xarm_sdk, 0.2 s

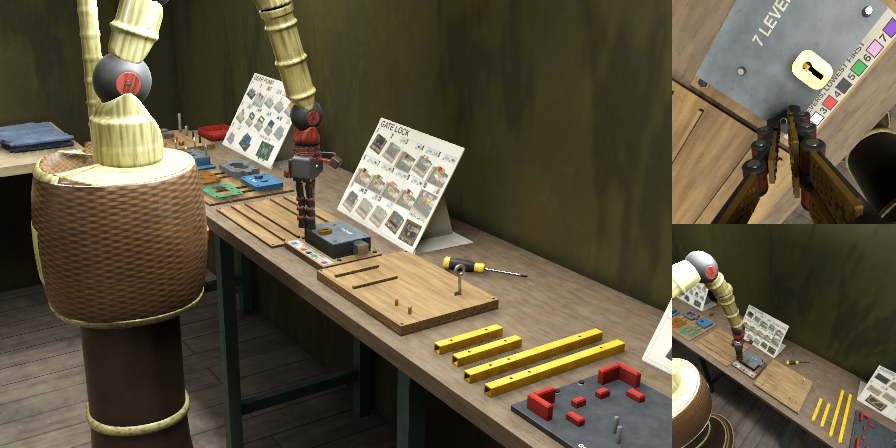R 475 82 71, 0 0 -100, -60 -80 0, 8. Base. Camera -19 -1983 801, 25 91 -33, 96 -27 -1
arm.set_servo_cartesian([475.3, 81.7, 70.7, 179.9, 0.1, -37.1])
arm.set_gripper_position(49)
base.move(0.0, 0.0, 0.0)

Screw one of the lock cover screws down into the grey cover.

arm.set_servo_cartesian([478.8, 84.0, 70.1, 179.8, 0.1, -68.1])
arm.set_gripper_position(0)
base.move(0.1, -0.2, 0.0)
